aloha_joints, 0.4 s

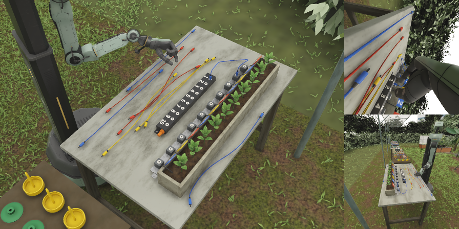R joints 19 -8 115 -35 -45 -40, 522 -293 893, 8 -91 -42, 99 10 -4, 9, tips 20 36 149, 21 76 150, 8 52 89, -13 49 79. Torso joints 642. Base. Camera -341 -1541 2270, 36 52 -77, 83 -56 0
[0.335, -0.133, 1.999, -0.610, -0.793, -0.707, 0.07, 0.020, 0.036, 0.149, 0.021, 0.076, 0.150, 0.008, 0.052, 0.089, -0.013, 0.049, 0.079, 0.642, 0.000, 0.000, 0.000]

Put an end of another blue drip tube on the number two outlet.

[0.481, -0.222, 2.086, -0.097, -0.717, -1.325, 0.07, 0.020, 0.036, 0.149, 0.021, 0.075, 0.150, 0.008, 0.052, 0.089, -0.013, 0.049, 0.079, 0.642, 0.000, 0.000, 0.000]
